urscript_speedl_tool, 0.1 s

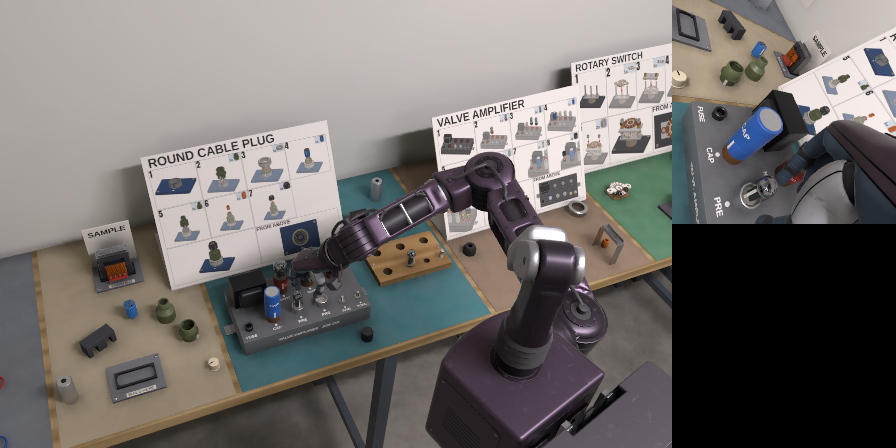R -20 1037 894, 1 100 1, -89 1 45, 17, tips 13 19 104, 13 60 106, 6 37 62, -8 34 55, -18 33 50. Base. Camera 1162, 3 69 72, 100 -4 0

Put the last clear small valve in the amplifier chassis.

speedl(in_tool([-0.014, -0.021, 0.002, -0.04, -0.01, -0.04]), a=5)
rq_move(199)
set_thumb([-0.001, -0.021, 0.000])
set_index([0.000, 0.014, 0.001])
set_middle([0.000, 0.000, 0.000])
set_ring([0.000, 0.000, 0.000])
set_little([0.000, 0.000, 0.000])
set_base([0.000, 0.000, 0.00])
